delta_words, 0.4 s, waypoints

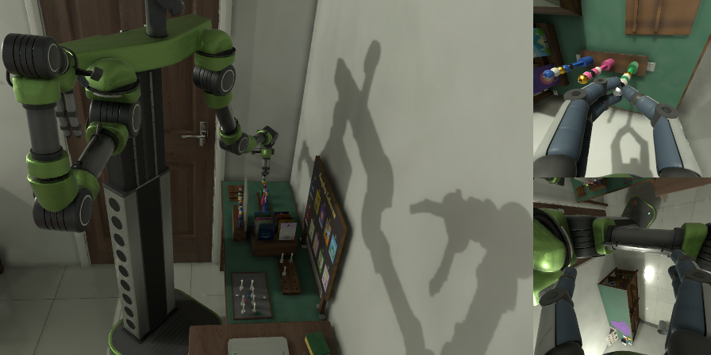R -393 462 909, 1 90 43, 8 42 -90, 126, tips 0 -75 146, 12 74 147, -12 74 147. L 109 1277 1918, 2 97 -25, -7 25 97, 0, tips 0 7 145, 12 -10 147, -12 -7 146. Base. Camera 2165, 5 56 82, 100 -9 0

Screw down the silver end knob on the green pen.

R right 0 tipaway 0 L right 1 up 1 away 1 cw 20 open 1t500492496i500509496m500506497 B500500500
